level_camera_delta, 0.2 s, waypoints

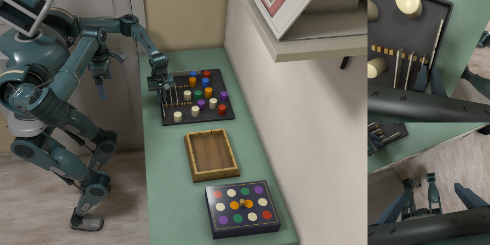R -294 771 947, 0 100 0, 0 0 -100, 110. L -111 1004 1132, 2 100 0, -99 2 -15, 11. Base. Camera 1865, -1 71 70, 100 1 0

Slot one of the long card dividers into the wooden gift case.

R502501500500500500500 L499514500500500501489 B500500500
